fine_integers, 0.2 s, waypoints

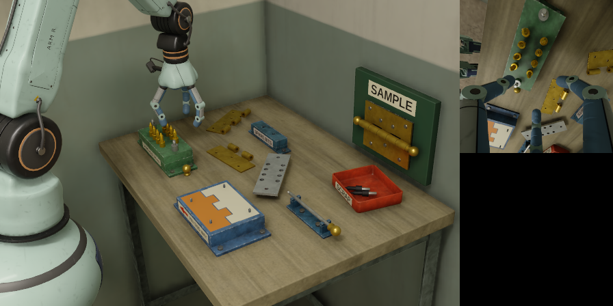R 377 189 119, -1 1 -100, 99 -13 -1, 76, tips 0 -48 147, 39 23 147, -39 23 147. Base. Camera -117 -1009 728, 40 78 -49, 87 -49 -6
37733,18895,11925,-23492,-20687,17,7636,0,-4760,14677,3932,2252,14700,-3944,2295,14720,0,0,0

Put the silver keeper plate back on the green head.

40537,14078,11916,-24853,-19080,53,9205,0,-5389,14644,4692,2662,14646,-4698,2734,14663,1,4,1
